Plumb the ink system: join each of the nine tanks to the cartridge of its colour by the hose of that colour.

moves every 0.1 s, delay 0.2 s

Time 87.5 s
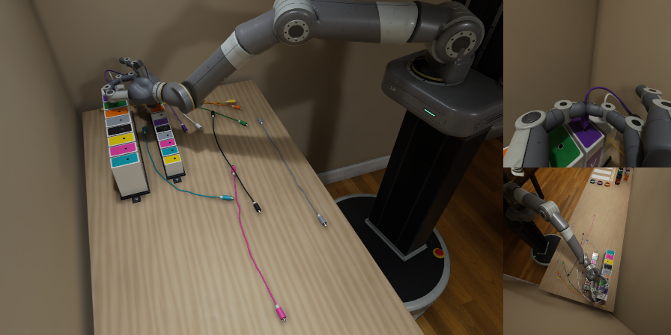C545 R385662510406506535535497594000t500487660i530593676m500507662r470593677e524594473

R503504499t500514491i500501500m500478485r500501499
R504504499t500516489m500475482
R505505499t500518487i500501500m500472478
Rt500520485m500469475
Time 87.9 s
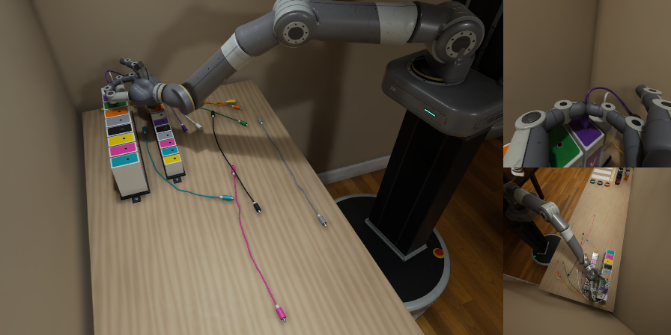C545 R386663510406506535535497594000t500487660i530593676m500507662r470594677e524595473

Rt500522483m500466471
Rt500524481m500464467
hold
R503505499499500500500
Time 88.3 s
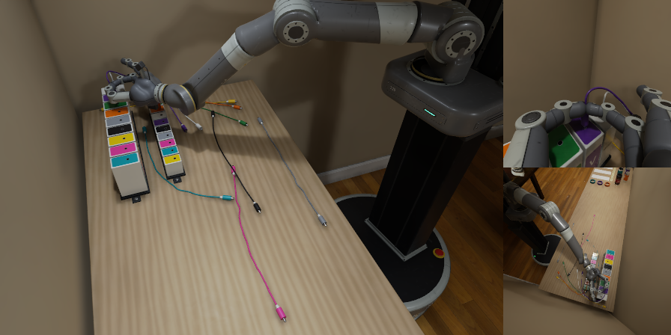C545 R386663510406505535535497594000t500487660i530595676m500506662r470594676e524594473

R503504500499500504500
R504503500499500507500
R505503500499500509500
R504503500499500509500
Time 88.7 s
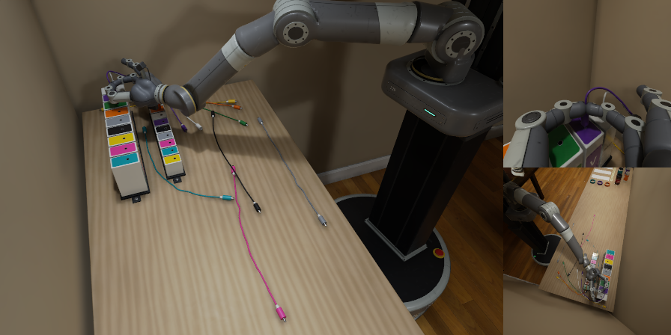C545 R387663510406502535535499594000t500487660i530595676m500506662r470594676e524596474

R503505499499500506500
R502507499
R501507499
hold
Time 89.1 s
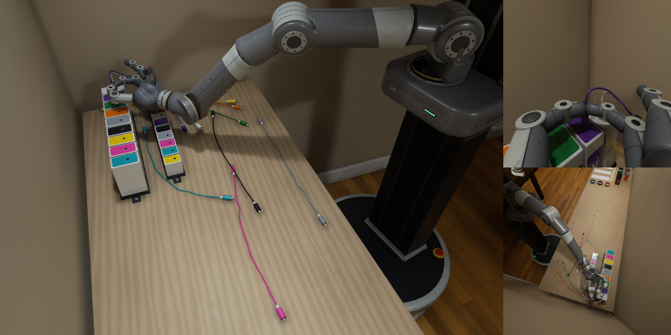C545 R388663510407491535535505594000t500487660i530595676m500507662r470594676e524602475

hold
R501510499
R501514499
R501517499
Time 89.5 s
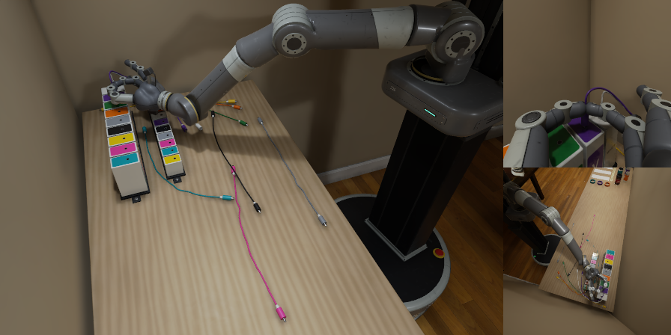C545 R388663510407491535535505594000t500487660i530595676m500507662r470594676e524603475

R501520499
R502523499
R502526499
R502526500
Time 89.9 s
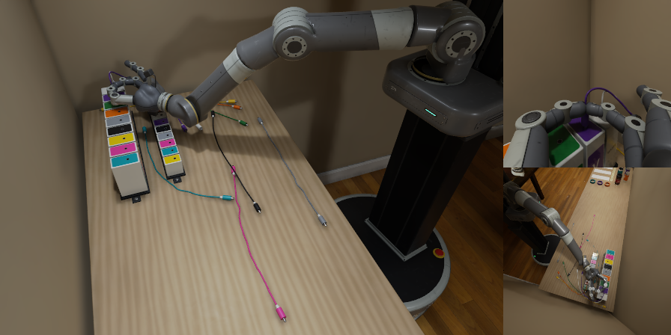C545 R387664510407489535534505594000t500487660i530595676m500506662r470594676e524605475

R502522500
R502514500
R502507500
R501505500499500498500
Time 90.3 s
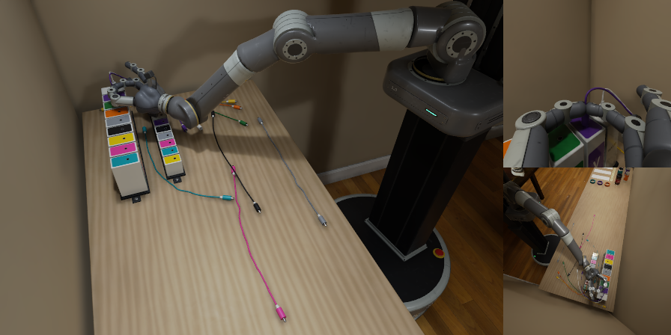C545 R388665510407489535534505594000t500487660i530595676m500507662r470594676e524607475

hold
hold
R501503499t500522483i500503499m500467471r500503499
R501501499t500509491i500514492m500484485r500514493
